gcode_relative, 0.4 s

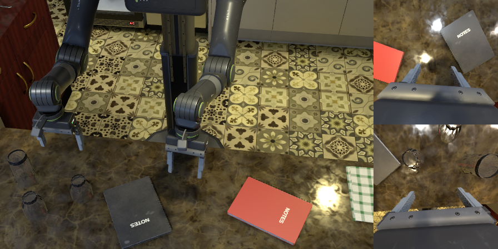R 641 -235 130, 0 0 -100, 0 -100 0, 110. L 690 150 124, 27 -3 -96, -11 -99 0, 76. Camera 1482 296 1175, -67 -12 -73, -15 99 -2

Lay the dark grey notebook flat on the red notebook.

T1 G91 G1 X0.0 Y-0.3 Z-0.1
T2 G91 G1 X50.0 Y-91.4 Z-30.1 A-1.9 B-15.4 C-5.8 S76.0
